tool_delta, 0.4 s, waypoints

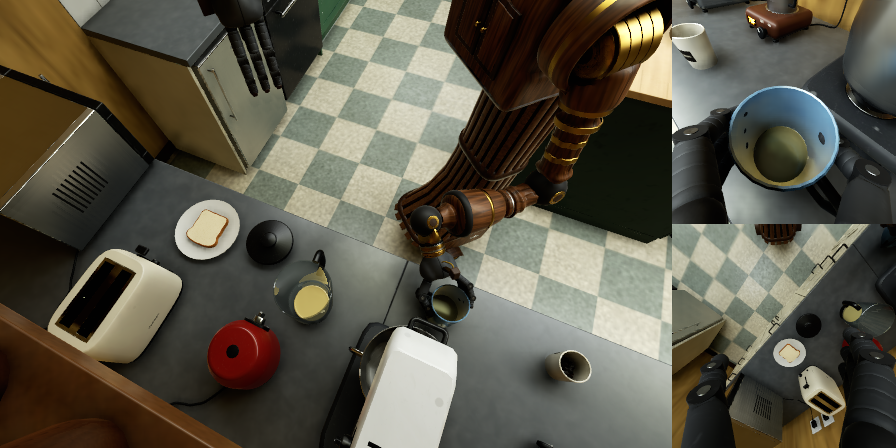R -180 439 553, 0 100 0, 35 0 -94, 126, tips 0 -75 145, 23 74 147, 0 74 147, -23 74 147. L 238 894 169, 26 58 -78, -95 0 -31, 85, tips 0 50 145, 23 -49 147, 0 -52 147, -23 -51 147. Camera 974, -5 91 42, 100 6 0

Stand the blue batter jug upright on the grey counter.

R500499500500500500500 L500500500500500500506t500503500i500496500m500496500r500496500
